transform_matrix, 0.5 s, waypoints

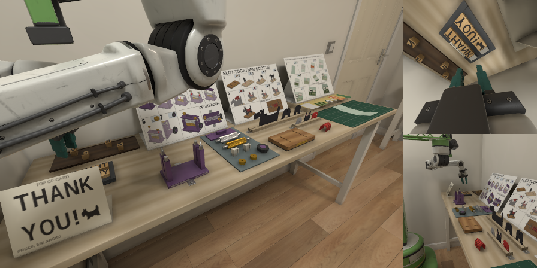R 633 279 135, 25 11 -96, -81 56 -14, 33. Base. Camera 9 172 414, 76 -46 -46, -54 -84 -4
matrix: -0.526 -0.814 0.246 0.633 -0.819 0.563 0.111 0.279 -0.229 -0.143 -0.963 0.135; gripper: 0.033
base: 0.000 0.000 0.000

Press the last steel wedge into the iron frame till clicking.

matrix: -0.744 -0.429 0.512 0.602 -0.370 0.903 0.218 0.242 -0.556 -0.027 -0.831 0.175; gripper: 0.094
